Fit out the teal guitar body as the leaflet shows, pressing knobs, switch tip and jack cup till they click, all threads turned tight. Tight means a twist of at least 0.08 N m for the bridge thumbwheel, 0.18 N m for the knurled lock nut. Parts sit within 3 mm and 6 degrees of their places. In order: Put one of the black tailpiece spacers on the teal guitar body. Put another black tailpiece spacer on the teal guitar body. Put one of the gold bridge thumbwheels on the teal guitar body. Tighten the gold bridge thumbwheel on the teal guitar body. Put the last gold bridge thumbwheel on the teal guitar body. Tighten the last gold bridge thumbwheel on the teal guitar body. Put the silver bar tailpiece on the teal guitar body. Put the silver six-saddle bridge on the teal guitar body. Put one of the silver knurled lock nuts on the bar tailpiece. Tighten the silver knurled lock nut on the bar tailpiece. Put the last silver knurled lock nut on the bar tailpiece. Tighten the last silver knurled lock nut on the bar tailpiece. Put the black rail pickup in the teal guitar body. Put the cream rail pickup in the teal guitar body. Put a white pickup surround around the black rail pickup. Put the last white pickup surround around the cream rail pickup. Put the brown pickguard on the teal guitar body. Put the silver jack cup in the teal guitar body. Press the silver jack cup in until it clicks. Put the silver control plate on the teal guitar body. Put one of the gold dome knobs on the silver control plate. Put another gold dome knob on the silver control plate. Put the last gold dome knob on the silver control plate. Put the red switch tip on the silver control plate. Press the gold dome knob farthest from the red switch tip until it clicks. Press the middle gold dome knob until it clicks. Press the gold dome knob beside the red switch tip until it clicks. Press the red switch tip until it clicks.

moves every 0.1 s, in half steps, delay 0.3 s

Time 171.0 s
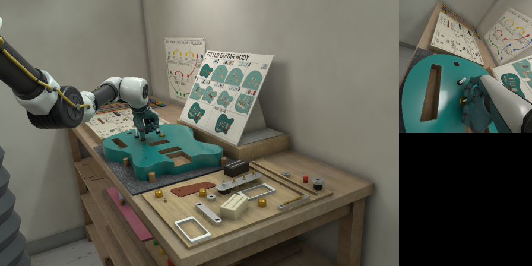C516 R449593545500600500503500600005t514533607i521562609m507545575r490541567l479540560e419538447

Rt502496499i499504500
Rt501496500
Rt496498500i504503500
Rt490500500i509500499
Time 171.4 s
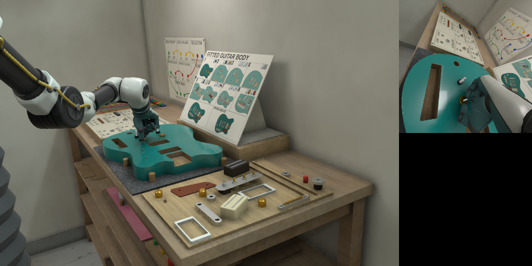C516 R449593545500600500503500600008t518531606i518562608m507545575r490541567l479540560e419538447

Rt487502500i512497500
Rt490504500i509495500
Rt496505500i503494500
Rt502507499i498493498
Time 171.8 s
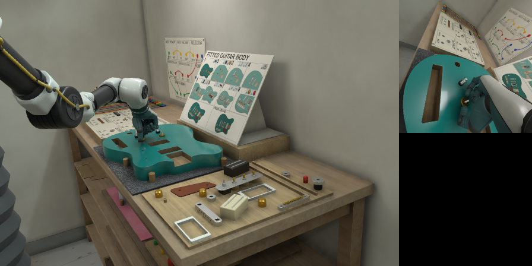C516 R448593545500600500503500600012t514528606i522566608m507545575r490541567l479540560e418538447

Rt505507499i496493498
hold
Rt504503499i496496498
Rt505502499
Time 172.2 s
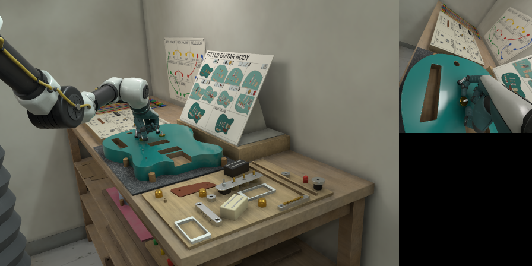C516 R449593545500600500504500600004t506533606i529559608m507545575r490541567l479540560e419538447

Rt506502499i495497498
Rt508502499i495497498
Rt508502498i494496497
Rt508502498i495495497
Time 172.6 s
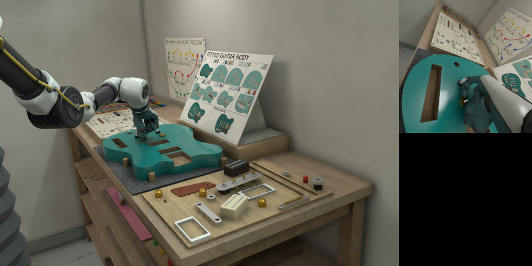C516 R448593545500600500504500600002t507535606i527559608m507545575r490541567l479540560e419538447

Rt508503497i497495497
hold
Rt504498499i499500500
Rt503497499i499503500
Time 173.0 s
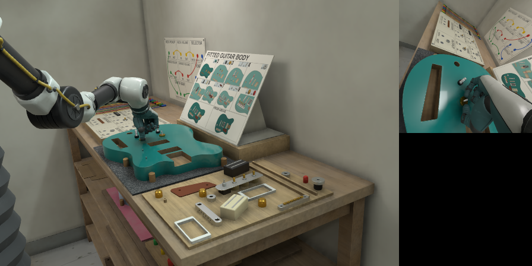C516 R448593545500600500503500600006t513533607i520562609m507545575r490541567l479540560e419538447

Rt502496499i499504500
Rt498497500i502504500
Rt492499500i507501500
Rt487502500i511497500
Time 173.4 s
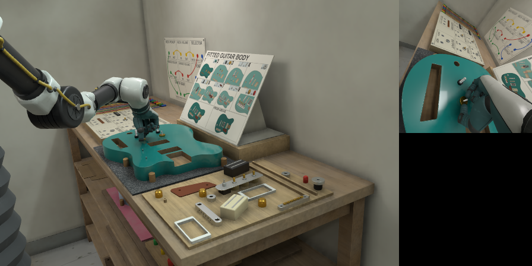C516 R448593545500600500503500600008t518530606i518563608m507545575r490541567l479540560e419538447

Rt488503500i511495500
Rt493504500i505495499
Rt500506500i500494499
Rt504508499i496493498
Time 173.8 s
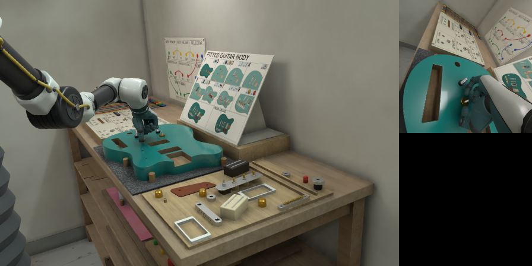C516 R448593545500600500503500600012t511528606i524566608m507545575r490541567l479540560e418538447

Rt506506499i496494498
hold
Rt506502498i497496498
Ri496497498
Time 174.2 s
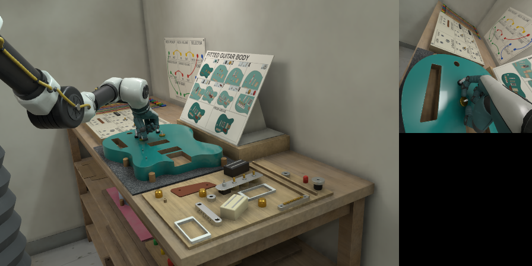C516 R448593545500600500504500600002t506535606i528559608m507545575r490541567l479540560e419538447

Rt507502498i495497498
Rt508502498i494497498
Rt509502498
Rt509503497i496495497
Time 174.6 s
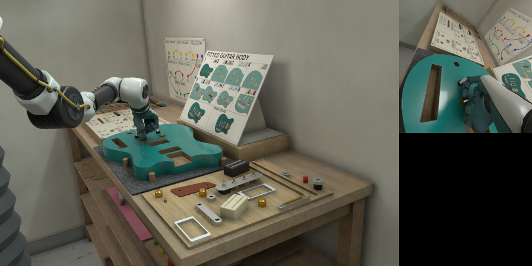C516 R448593545500600500503500600003t507534606i526560608m507545575r490541567l479540560e419538447

Rt508503497i498494498
Rt504498499i498499500
Rt503498499i499502500
Rt502497499i499505500
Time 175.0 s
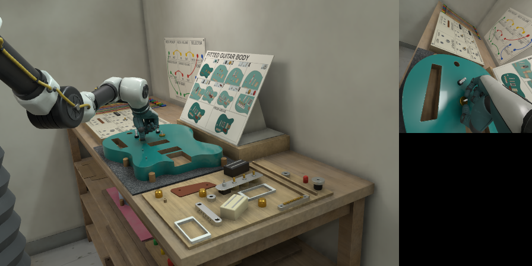C516 R449593545500600500503500600006t514532608i520563608m507545575r490541567l479540560e419538447

Rt500497499i500504500
Rt495498500i505502500
Rt489501500i510498500
Rt487503500i512496500
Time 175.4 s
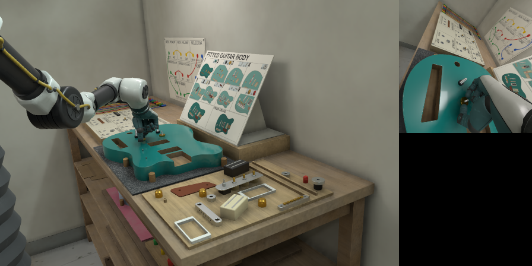C516 R448593545500600500503500600010t519530606i518564608m507545575r490541567l479540560e418538447

Rt490504500i507495500
Rt497505499i502494499
Rt503507499i497493498
Rt505507499i496493498
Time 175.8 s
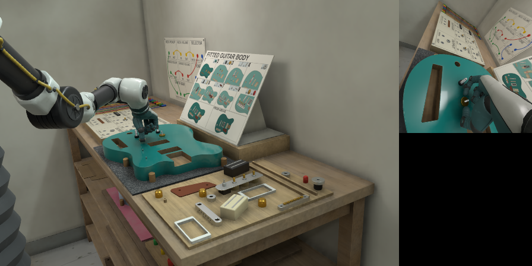C516 R448593545500600500503500600009t507530606i529564608m507545575r490541567l479540560e419538447

Rt505504500
Ri497496498
Rt506502499i496496498
Rt507501499i495497498
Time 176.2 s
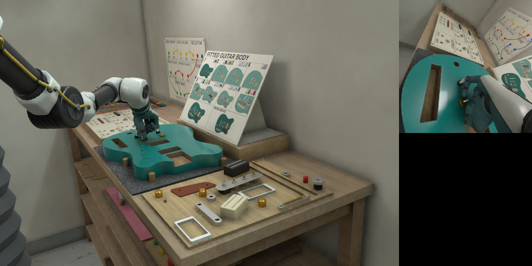C516 R448593545500600500504500600001t507535606i528559608m507545575r490541567l479540560e419538447

Rt508501498i494497497
Rt509502498i494496497
Rt509502498i495495497
Rt507503497
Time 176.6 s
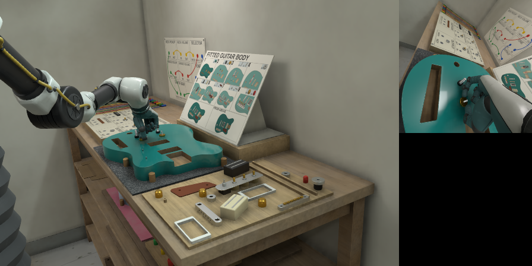C516 R448593545500600500503500600003t508534606i526560609m507545575r490541567l479540560e419538447

Rt505503498
Rt503498499i499501499
Rt503496499i499504500
Rt501496499i499505500
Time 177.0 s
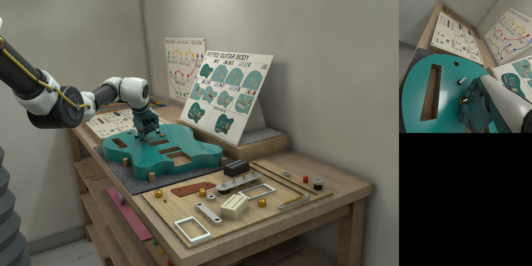C516 R449593545500600500503500600006t516532607i518562608m507545575r490541567l479540560e419538447

Rt497498500i503503500
Rt491500500i508500500
Rt487502500i511497500
Rt488503500i509496500
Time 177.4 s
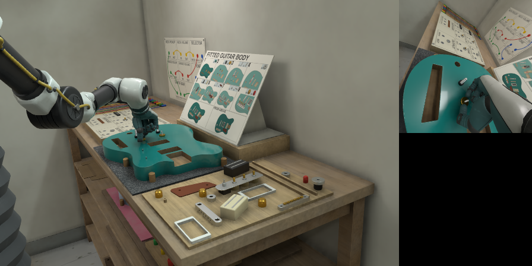C516 R448593545500600500503500600011t519529606i517565608m507545575r490541567l479540560e418538447

Rt494504500i504494499
Rt501506500i499493499
Rt505508499i496492498
Rt506506499
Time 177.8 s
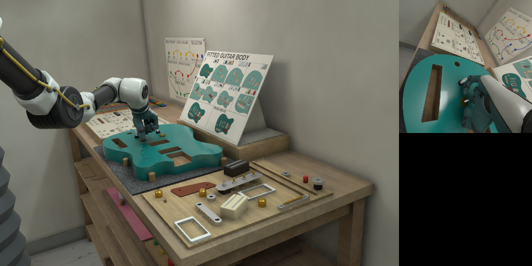C516 R448593545500600500503500600008t505530606i529563608m507545575r490541567l479540560e419538447

hold
Rt505502499i496496498
Rt506502499
Rt508501499i495497498
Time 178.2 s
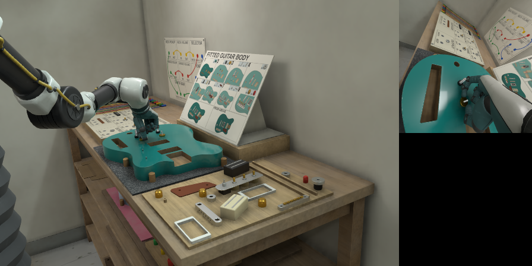C516 R448593545500600500504500600002t506535606i528559608m507545575r490541567l479540560e419538447

Rt508502498i494496497
Rt508502498i494496497
Rt507502497
Rt506503497
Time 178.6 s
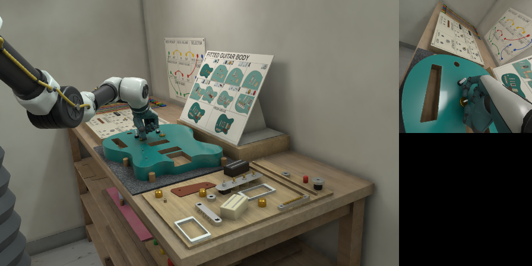C516 R448593545500600500503500600004t510534607i524561609m507545575r490541567l479540560e419538447

Rt504498499i499500499
Rt503497499i499503500
Rt503496499i499505500
Rt499497500i501504500
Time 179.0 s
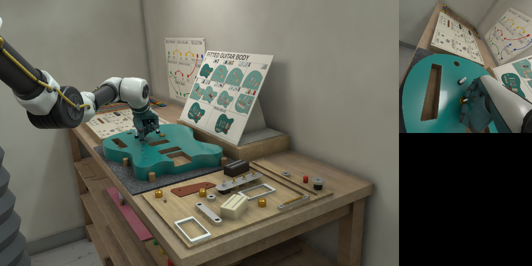C516 R449593545500600500503500600006t516532607i518562608m507545575r490541567l479540560e419538447

Rt493499500i506501500
Rt488501500i511498500
Rt487503500i511495500
Rt492504500i506495499
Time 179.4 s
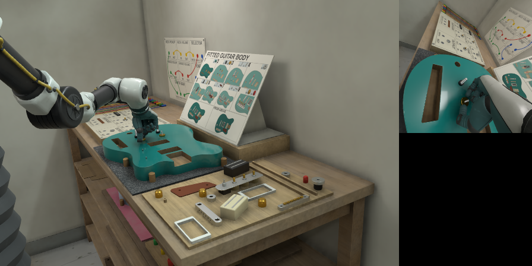C516 R448593545500600500503500600012t519528606i518566608m507545575r490541567l479540560e418538447

Rt499506500i501494499
Rt504507499i497493498
Rt505507499i496493499
R495498498t504504499
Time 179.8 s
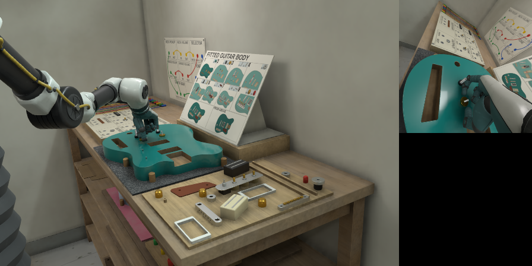C516 R448593545500600500504500600007t505531606i530562608m507545575r490541567l479540560e419538447

Rt505503499i497496498
Rt506502499i496497498
Rt507502498i495497497
Rt508502498i494497498
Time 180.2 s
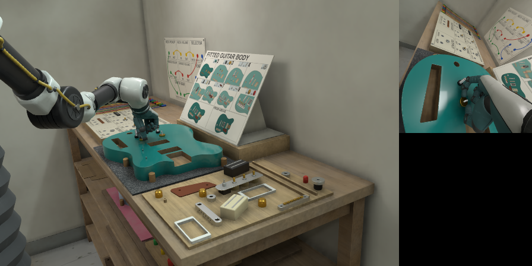C516 R448593545500600500504500600001t507535606i528559608m507545575r490541567l479540560e419538447

Rt508502498i494496498
Rt508502497i495495497
Rt507503497
Rt506504497i500495498
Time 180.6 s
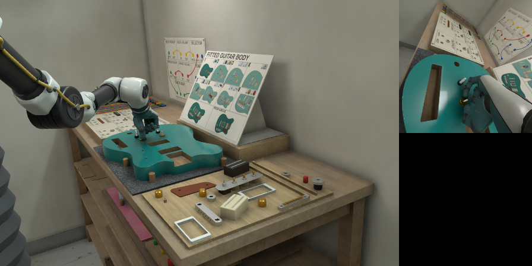C516 R448593545500600500503500600005t511533607i522562609m507545575r490541567l479540560e419538447

Rt503498499i500501500
Rt502497499i499504500
Rt500497499i499505500
Rt496498500i504503500
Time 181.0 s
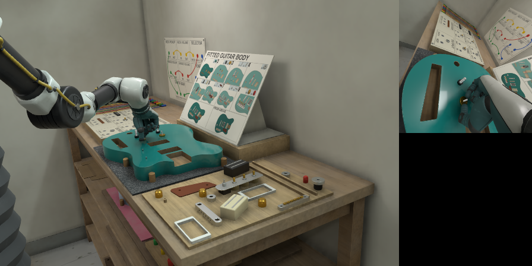C516 R449593545500600500503500600007t517531607i518562608m507545575r490541567l479540560e419538447

Rt490500500i509499500
Rt487502500i512496500
Rt490503500i509495500
Rt496505500i503494499
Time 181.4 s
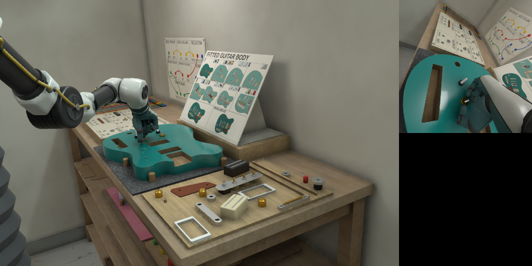C516 R448593545500600500503500600012t517528606i518567608m507545575r490541567l479540560e418538447

Rt502507499i498493498
Rt505508499i496492498
Rt505505499i496495499
Rt504502499
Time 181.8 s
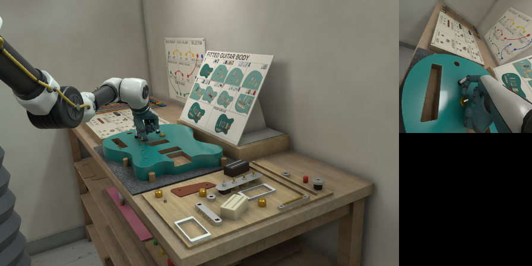C516 R449593545500600500504500600007t505531606i530562608m507545575r490541567l479540560e419538447

Rt506502499i496497498
Rt507501499i496497498
Rt508502498i495497497
Rt509502498i495497498
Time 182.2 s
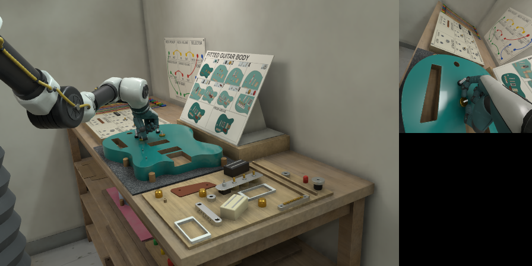C516 R448593545500600500504500600001t506535606i527559608m507545575r490541567l479540560e419538447

Rt509502497i495496497
Rt508503497i496495497
Rt506503497i498494498
Rt503498499i499500500
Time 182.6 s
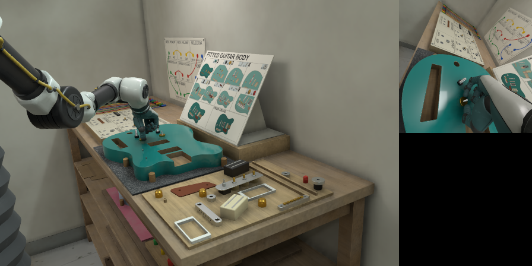C516 R449593545500600500503500600005t511533607i523562609m507545575r490541567l479540560e419538447

Rt502497499i499503500
Rt501496499i499505500
Rt498497500i502504500
Rt492499500i507501500
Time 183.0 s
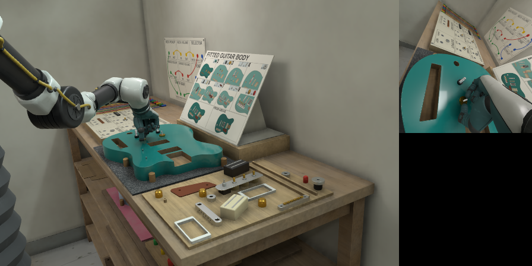C516 R449593545500600500504500600007t517532607i518562608m507545575r490541567l479540560e419538447

Rt488502500i511497500
Rt488503500i511495500
Rt493504500i505495499
Rt500506500i500494499
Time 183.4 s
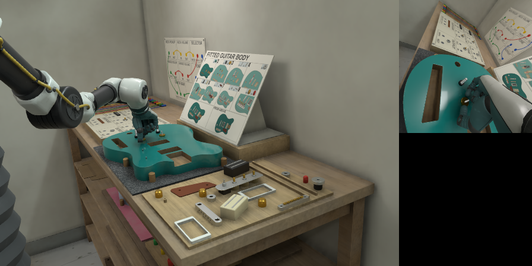C516 R448593545500600500503500600012t516528606i520566608m507545575r490541567l479540560e418538447

Rt504507499i496493498
Rt506506499i496494498
hold
Rt505502499i496496498
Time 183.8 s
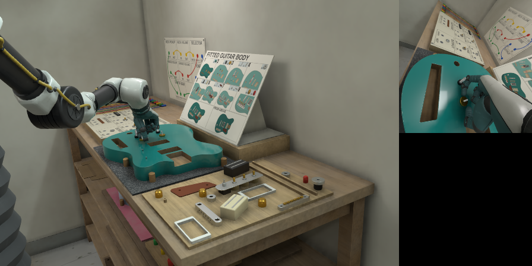C516 R449593545500600500504500600005t505532606i529561607m507545575r490541567l479540560e419538447

Rt506502499i496496498
Rt507501499i495496498
Rt508502498i495496497
Rt509502498i495496497
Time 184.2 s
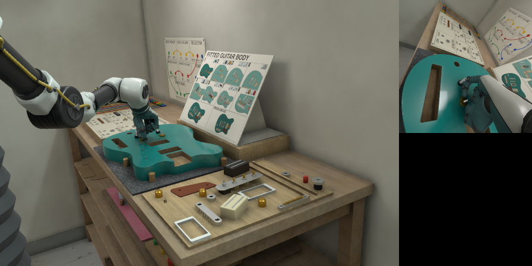C516 R448593545500600500504500600002t507535606i527560608m507545575r490541567l479540560e419538447

Rt508502497i495495497
Rt506503498
Rt503498499i498499499
Rt503497499i500502500
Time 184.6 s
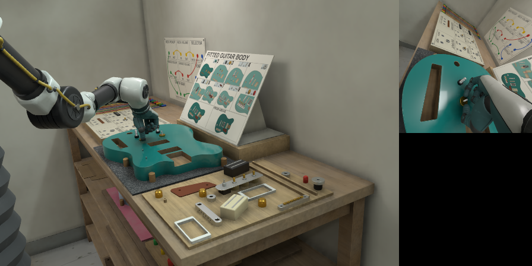C516 R449593545500600500503500600005t514533607i521563609m507545575r490541567l479540560e419538447

Rt503496499i500505500
Rt500497500
Rt494499500i505502500
Rt489501500i510498500
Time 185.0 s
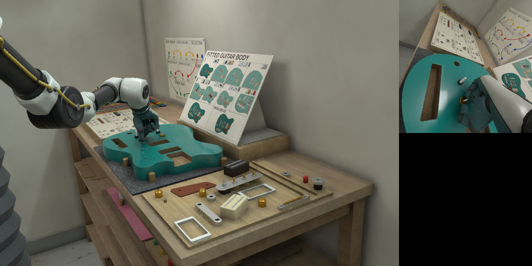C516 R448593545500600500503500600008t518531606i518562608m507545575r490541567l479540560e419538447

Rt487503500i512495500
Rt491503500i507495499
Rt497505500i501494499
Rt503507499i497493498
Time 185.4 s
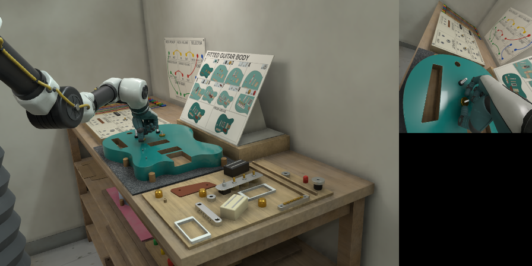C516 R448593545500600500503500600012t513528606i523566608m507545575r490541567l479540560e418538447

Rt505508499i496493499
Rt505504499
Ri497496498
Rt506502499i496496498
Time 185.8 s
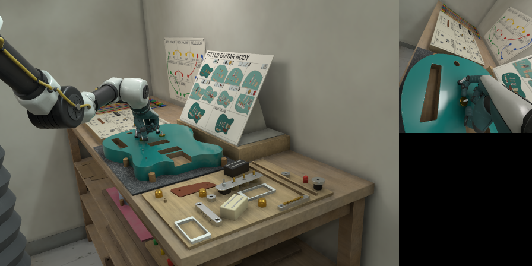C516 R448593545500600500504500600003t506534606i528559607m507545575r490541567l479540560e419538447

Rt507502499i495497498
Rt508502498i495497497
Rt508502498i494496497
Rt508502497i495495497
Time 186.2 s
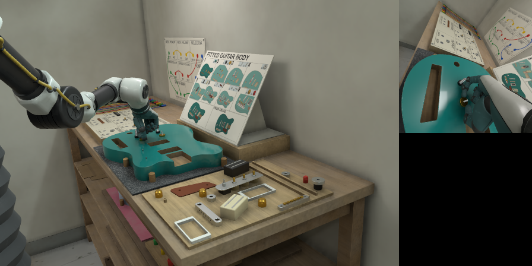C516 R448593545500600500504500600002t507534606i527559608m507545575r490541567l479540560e419538447

Rt507503497
Rt506503497i499495498
Rt503498499i499501500
Rt502497499i499504500
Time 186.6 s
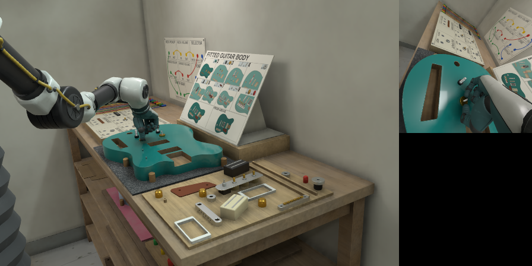C516 R448593545500600500503500600006t514533607i520562609m507545575r490541567l479540560e419538447

Rt501496499
Rt497498500i503503500
Rt491500500i508500499
Rt488502500i512497499
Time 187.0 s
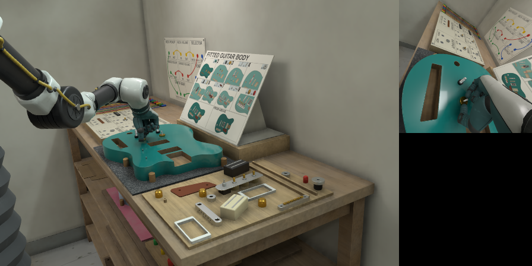C516 R448593545500600500503500600010t518530606i517564608m507545575r490541567l479540560e418538447

Rt489503500i510496500
Rt495504500i504495500
Rt501506499i499493499
Rt505507499i496492498
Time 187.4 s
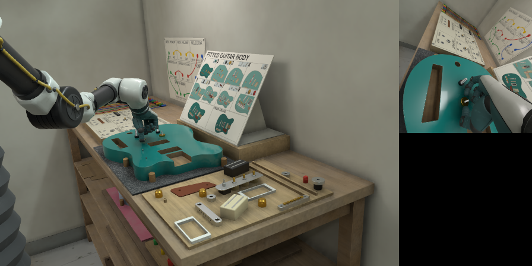C516 R448593545500600500503500600011t510529606i525565608m507545575r490541567l479540560e418538447

Rt505505499i496494498
hold
Rt505502499i496496498
Rt507502499i496497498
